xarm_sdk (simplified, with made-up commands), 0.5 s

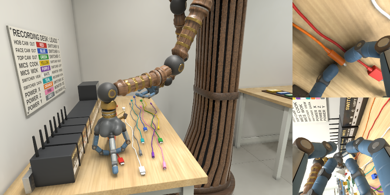R 437 -6 174, 85 50 -16, -46 56 -69, 31, tips 0 -25 179, 25 0 179, 0 25 179, -25 0 179. L 614 457 2, 0 0 -100, -99 -12 0, 23, tips 0 21 162, 146 0 157, 0 -21 162, -146 0 157. Base. Camera 557 1164 436, -14 -96 -25, -99 15 -3
right.set_servo_cartesian([437.3, -6.2, 174.5, -102.9, 45.0, -68.8])
right.set_gripper_position(133)
right.move_thumb(0.0, -24.8, 179.2)
right.move_index(25.4, 0.0, 179.0)
right.move_middle(0.0, 25.4, 179.0)
right.move_ring(-25.4, 0.0, 179.0)
left.set_servo_cartesian([614.4, 456.7, 2.4, -179.7, 0.1, -83.4])
left.set_gripper_position(100)
left.move_thumb(0.0, 21.3, 161.8)
left.move_index(145.9, 0.0, 157.4)
left.move_middle(0.0, -21.4, 162.4)
left.move_ring(-146.0, 0.2, 157.4)
base.move(0.0, 0.0, 0.0)

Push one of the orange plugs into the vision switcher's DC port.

right.set_servo_cartesian([437.6, -6.4, 174.1, -102.8, 45.0, -68.8])
right.set_gripper_position(132)
right.move_thumb(0.0, -24.9, 179.2)
right.move_index(25.3, 0.0, 179.0)
right.move_middle(0.0, 25.3, 179.0)
right.move_ring(-25.2, 0.0, 179.0)
left.set_servo_cartesian([614.6, 456.7, -1.7, -179.5, 0.2, -83.4])
left.set_gripper_position(82)
left.move_thumb(0.0, 22.5, 162.9)
left.move_index(146.0, 0.0, 157.3)
left.move_middle(0.0, -14.9, 162.6)
left.move_ring(-146.3, 0.3, 157.1)
